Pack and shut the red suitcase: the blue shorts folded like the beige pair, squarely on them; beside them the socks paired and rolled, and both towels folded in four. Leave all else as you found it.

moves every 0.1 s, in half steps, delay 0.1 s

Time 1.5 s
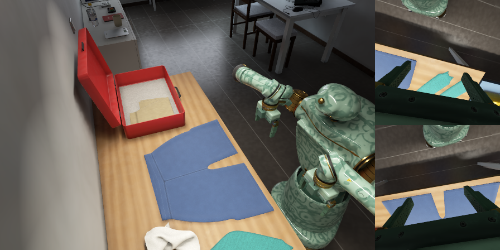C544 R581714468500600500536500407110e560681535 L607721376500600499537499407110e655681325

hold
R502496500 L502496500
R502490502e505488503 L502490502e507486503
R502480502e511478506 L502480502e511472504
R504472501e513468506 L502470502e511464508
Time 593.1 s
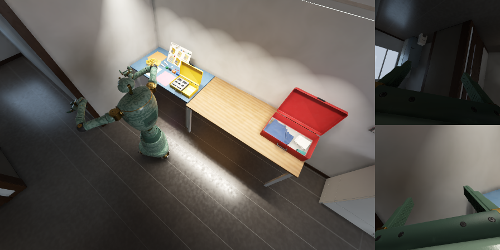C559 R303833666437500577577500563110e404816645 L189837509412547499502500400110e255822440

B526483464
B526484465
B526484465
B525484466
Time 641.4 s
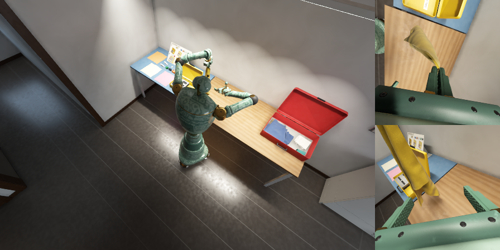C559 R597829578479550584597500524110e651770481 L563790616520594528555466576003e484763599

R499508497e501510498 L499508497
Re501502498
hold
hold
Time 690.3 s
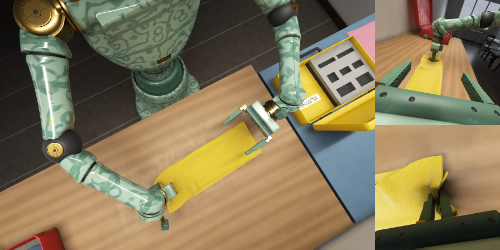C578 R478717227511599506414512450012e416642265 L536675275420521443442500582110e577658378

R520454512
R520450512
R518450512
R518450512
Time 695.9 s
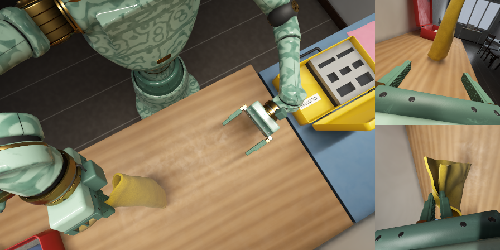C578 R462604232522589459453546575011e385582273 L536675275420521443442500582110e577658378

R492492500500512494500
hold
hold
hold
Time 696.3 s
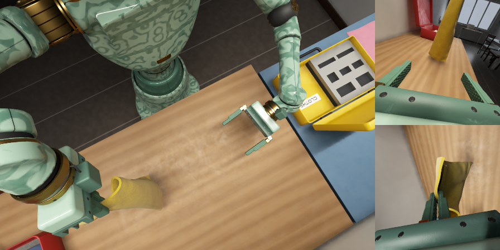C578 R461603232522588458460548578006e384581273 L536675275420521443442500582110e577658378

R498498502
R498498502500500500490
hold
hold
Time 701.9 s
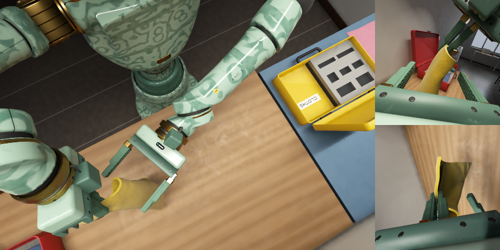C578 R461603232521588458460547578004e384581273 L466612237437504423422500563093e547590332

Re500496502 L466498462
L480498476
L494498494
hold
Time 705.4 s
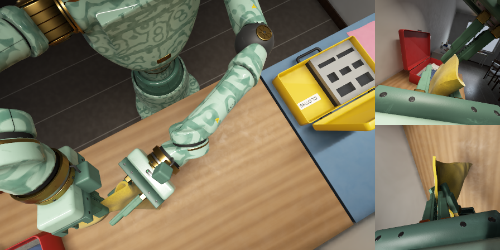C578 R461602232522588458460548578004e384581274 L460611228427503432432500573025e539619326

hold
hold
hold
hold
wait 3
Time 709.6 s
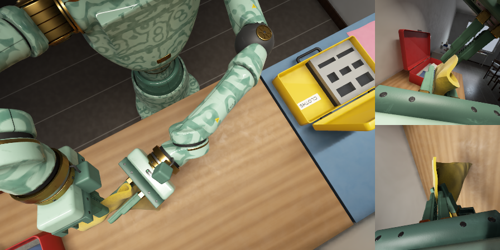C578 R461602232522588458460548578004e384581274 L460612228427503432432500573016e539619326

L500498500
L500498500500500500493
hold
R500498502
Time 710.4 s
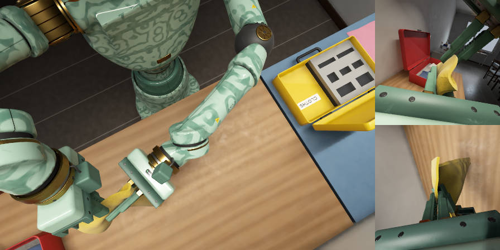C578 R461602232522588458460548578004e384581274 L460611228427503432432500573006e539619326

hold
hold
hold
hold
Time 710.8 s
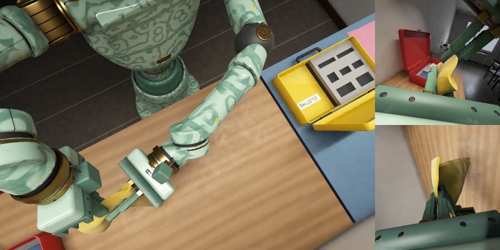C578 R461602232522588457460548578004e384581274 L460611228427503432432500573006e539619326

hold
hold
hold
hold
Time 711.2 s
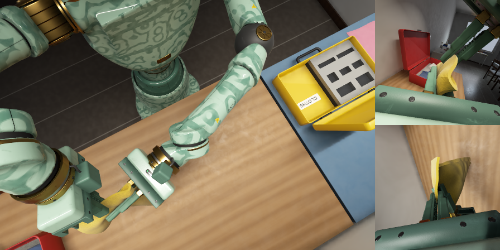C578 R461602232522588457460548578004e384581274 L460611228427503432432500573006e539619326

hold
hold
hold
hold
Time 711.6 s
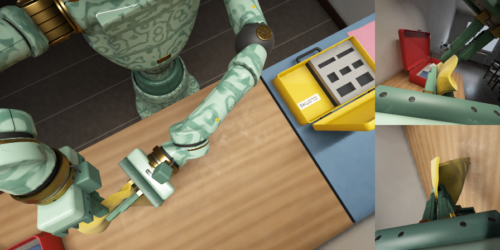C578 R461602232522588457460548578004e384581274 L460611228427503432432500573006e539619326

hold
hold
hold
hold
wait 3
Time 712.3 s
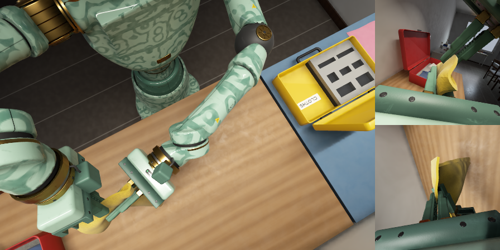C578 R461602232522588457460548578004e384581274 L460611228427503432432500573006e539619326

hold
hold
R500498502502500500514
R500498502502500500507
R500500502500500500500 L500500500
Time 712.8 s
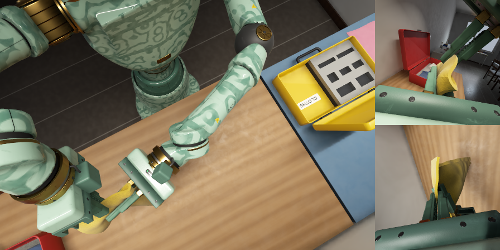C578 R461602232522588458460547578004e384581274 L460611228427503432432500573006e539619326

hold
R498498502500500500511
hold
hold
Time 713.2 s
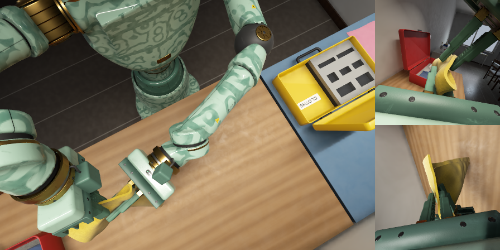C578 R461602232522588458460547578022e384581274 L460612228427503432432500573006e539619326

hold
hold
hold
hold
hold
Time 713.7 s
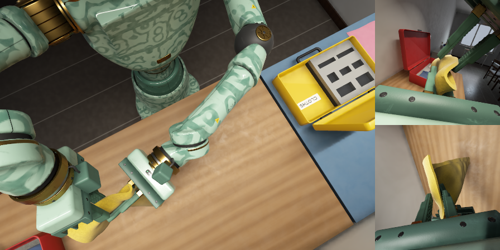C578 R461602232522588458460547578023e384581274 L460612228427503432432500573006e538619326

hold
hold
L500498502
hold
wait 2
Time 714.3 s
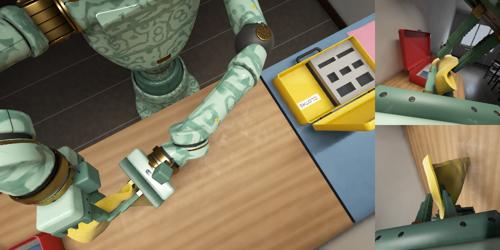C578 R461602232522588458460547578023e384581274 L460612228427503432432500573006e539619326

hold
hold
hold
hold
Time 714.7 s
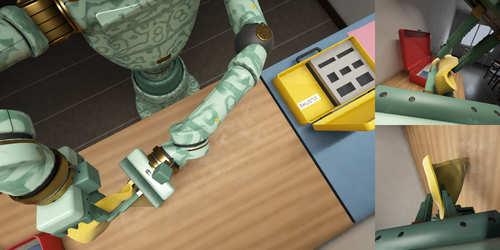C578 R461602232522588458460547578023e384581274 L460612228427503432432500573006e539619326

hold
hold
hold
hold
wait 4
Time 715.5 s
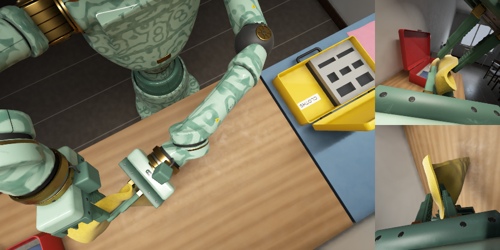C578 R461602232522588458460547578023e384581274 L460612228427503432432500573006e539619326

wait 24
R500500502500500500511
hold
hold
hold
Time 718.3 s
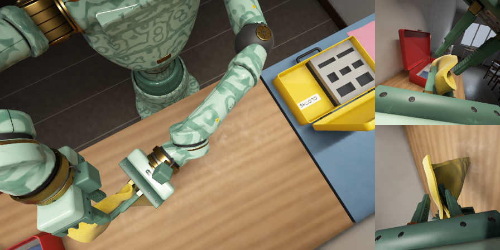C578 R461602232522588458460547578034e384581274 L460612228427503432432500573006e539619326

hold
R500500500504498502500
R502502498512496506500
R504504496516496508500
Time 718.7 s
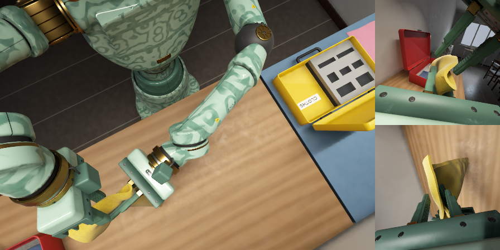C578 R461603232521589460458545579034e384581274 L460611228427503432432500573006e539619326

R504504496516494510500
R502504496516494510500
R502504498516496508500
R502502500510498506500
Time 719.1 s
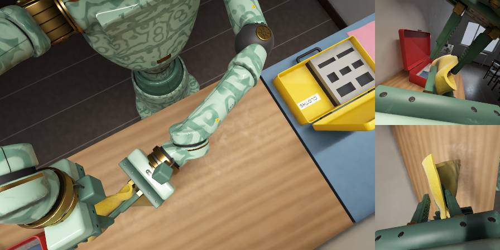C578 R461604231516595473452532582034e390579272 L460612228427503432432500573006e539619326

R500500500
hold
hold
hold
R498504504500500500505
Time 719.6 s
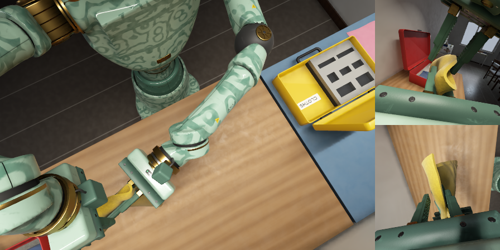C578 R461604231514596476451528583034e392578272 L460611228427503432432500573006e539619326

R496508506500500500504
R494508506
R494508504500500500492
hold
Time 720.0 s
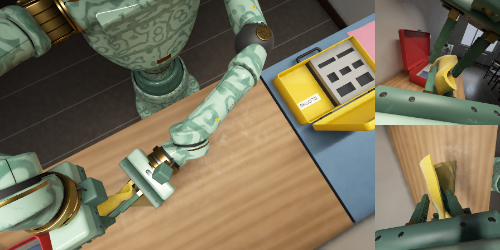C578 R461606231514596476451528583038e391579272 L460612228427503432432500573006e539619326

R500502500500500500493
R502500500
R502500500500500500492
R502500500
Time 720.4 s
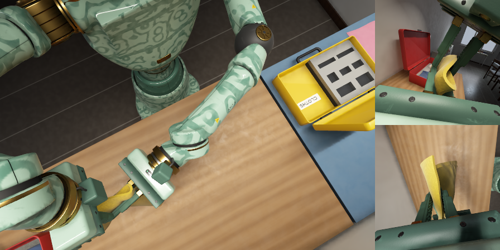C578 R461607231514596476451528583023e391579272 L460612228427503432432500573006e539619326

R502500500502500500493
R502502500
R500502500
R500502500500500500500
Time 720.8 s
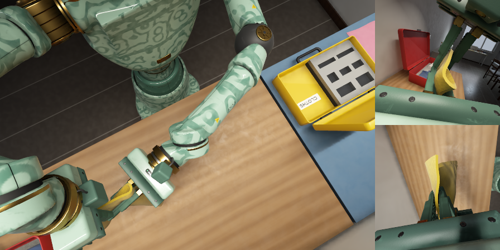C578 R461606230514596476451528583009e392579272 L459612228426504432432500574006e539619326

hold
hold
hold
R500504502
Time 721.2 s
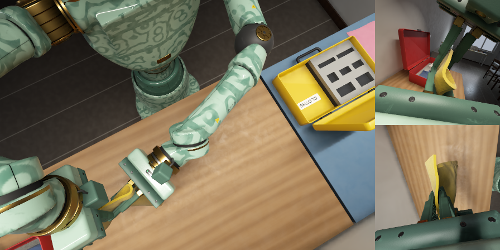C578 R461606230514596475451529582008e392579272 L460612228426504432432500574006e539619326

hold
hold
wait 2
L500496500500498500513
hold
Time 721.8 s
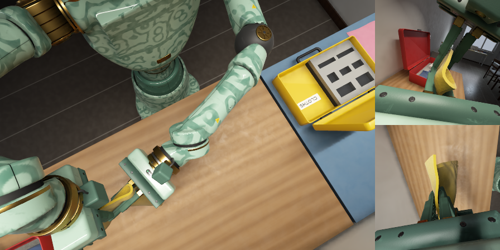C578 R461606230514596475451529582008e392579272 L460612228427504432432500574006e539619326

hold
R500502500500500500495
L496496504498502500520
hold
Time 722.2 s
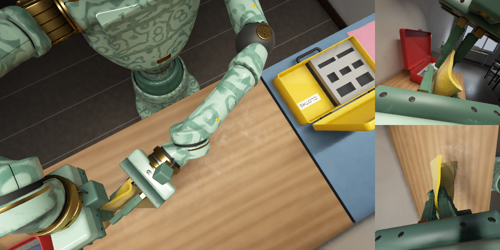C578 R461606230514596476451528582005e392579272 L460612228427504431431500573019e539619326

L496496508
L516494522
R500500502 L540498538
L552498548
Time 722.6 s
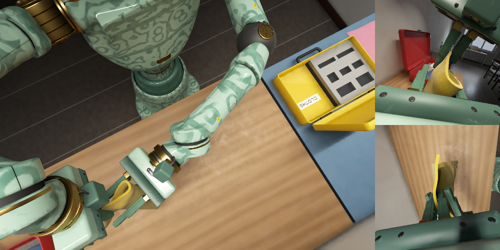C578 R461607230514596476451528583005e392580271 L461611229427504432432500573039e542618327

L552500550
L550500550
L550498548
L552498548
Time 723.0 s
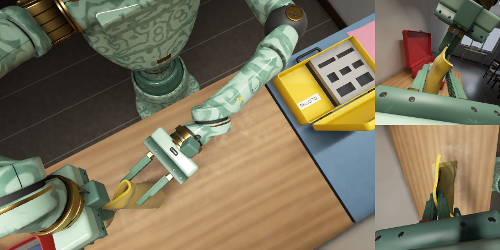C578 R461607230514596476451528582005e392580271 L472611240427503432432500573039e557612334

L548498546
L528500530
L508500512
hold
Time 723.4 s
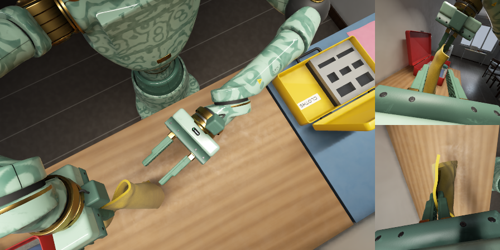C578 R462607230514596476451528582005e392580271 L482610248427503432432500573039e568610341

hold
hold
hold
hold
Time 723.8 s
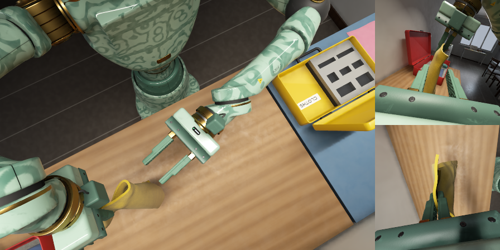C578 R461607230514596476451528582005e392580271 L482610248427504432432500573039e568610341

hold
hold
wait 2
R498488500
R498480500
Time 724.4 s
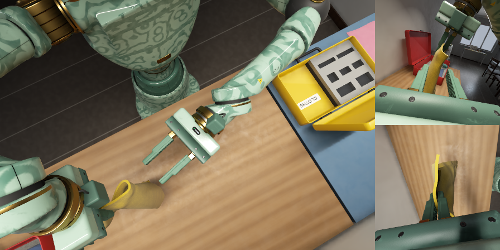C578 R461607230514596476451528582005e392580271 L482610248427504432432500573039e568611341

R498474502
R498474500
R496474500
R496476500
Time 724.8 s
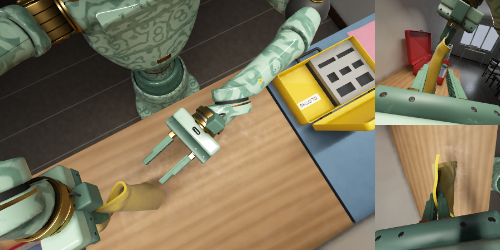C578 R461602230514596476451528582005e393577272 L482610248427504432432500573039e568611341

R498476500
R498478500
R498486500
hold
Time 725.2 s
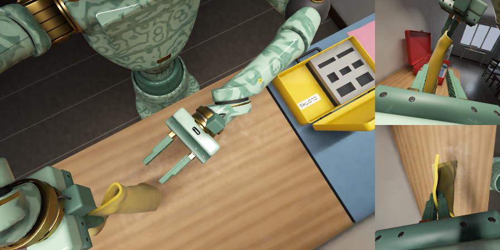C578 R460597230514596476451528582005e394575273 L482610248427504432432500573039e568611341

hold
R500498502
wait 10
L520526516502500498500
L540554532504500496500
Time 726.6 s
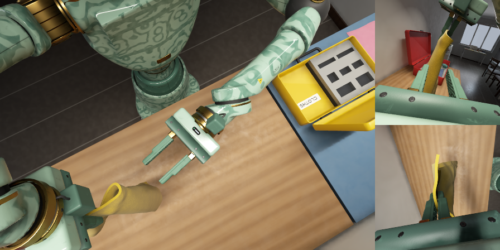C578 R460597230514596476451528582005e394575273 L482611249427504432432500573039e568611341

L550566538504502496500
L548566538504502496500
L548568536504502494500
R498498500 L546566536504502494500
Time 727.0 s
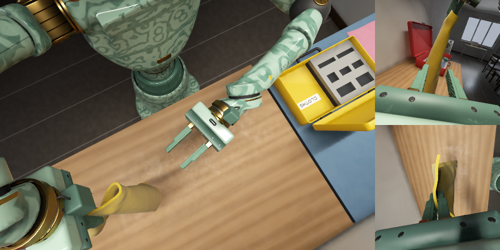C578 R460597230514596476451528582005e394575273 L492625257427508433432500574039e576621350

L548566538504502494500e526554550
L548566538504502496500
L548566536504502496500
L546566536504502494500
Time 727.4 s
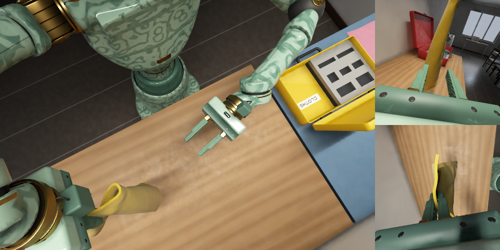C578 R460597230514596476451528582005e394575273 L503640265426513434433500575039e581633361

L546566536504502494500
L548568536506500496500
L548568536506500496500
L544562534504502494500
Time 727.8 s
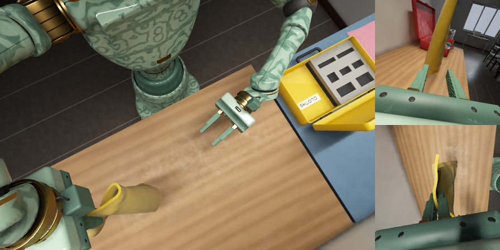C578 R460597230514596476451528582005e394575273 L513655273426518435434500575039e584643373

L528538522
hold
hold
hold
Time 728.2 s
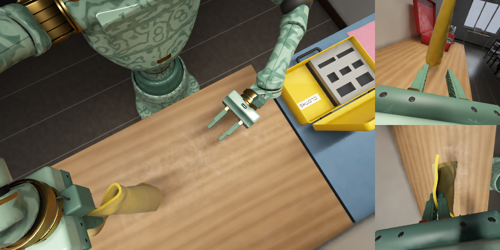C578 R460597230514596476451528582005e394575273 L518661277426521436435500576039e584648379

hold
B493501500
B482503500
B470505500
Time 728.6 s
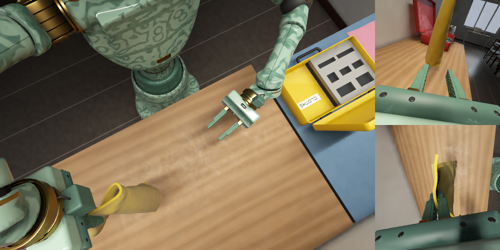C578 R460598231514596476451528583005e394575274 L517662278426521436435500576039e583648380

B458507499
B449509499
B443510499
B438511499
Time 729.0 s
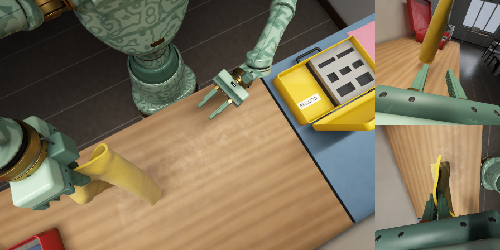C578 R452597249514596476451528583005e387575290 L510661296426521436435500576039e577648396

B437511500
B439510500
B443509499
B451508499
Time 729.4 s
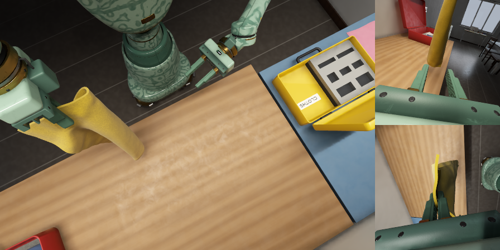C578 R442597275514596475451528583005e377575315 L500661322426521436435500576039e568648421

B461507500
B473505500
B485503500
hold
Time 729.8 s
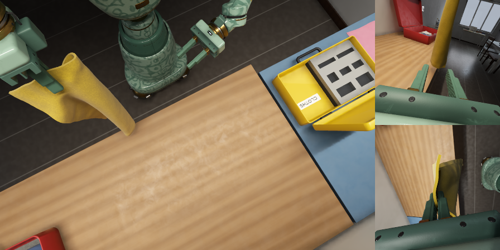C578 R436596289514596475451529583005e371575332 L494661336426521436435501576039e561648437

hold
hold
hold
hold
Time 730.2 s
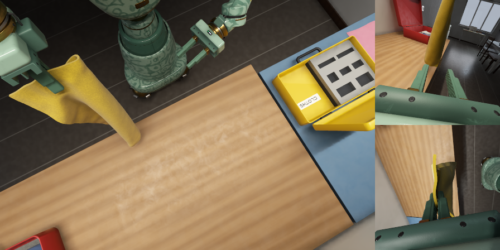C578 R436597289514596476451528583005e371575333 L494661336426521436435500576039e561648438

hold
hold
hold
hold
